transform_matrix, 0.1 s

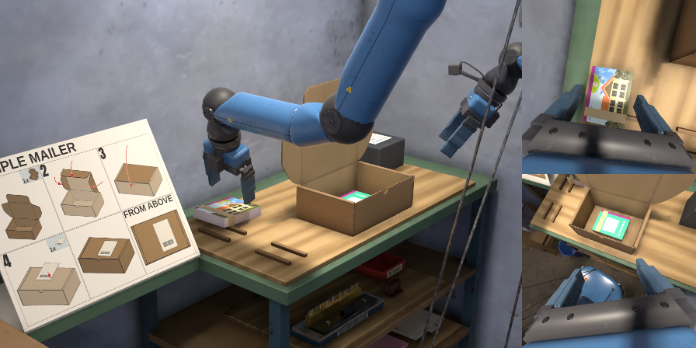R 286 -127 1047, 44 37 -82, 64 -77 0, 94. L 601 217 936, 22 -29 -93, -97 -16 -18, 94. Base. Camera -796 1324 1606, 72 -61 -34, -65 -76 0
right matrix: 0.631 0.642 0.436 0.286 0.528 -0.766 0.365 -0.127 0.568 0.000 -0.823 1.047; gripper: 0.094
left matrix: 0.099 -0.971 0.217 0.601 -0.944 -0.161 -0.288 0.217 0.314 -0.176 -0.933 0.936; gripper: 0.094
base: 0.000 0.000 0.000

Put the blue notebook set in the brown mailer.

right matrix: 0.631 0.642 0.436 0.286 0.529 -0.766 0.365 -0.127 0.568 0.000 -0.823 1.047
left matrix: 0.099 -0.971 0.217 0.600 -0.944 -0.161 -0.287 0.218 0.314 -0.177 -0.933 0.933
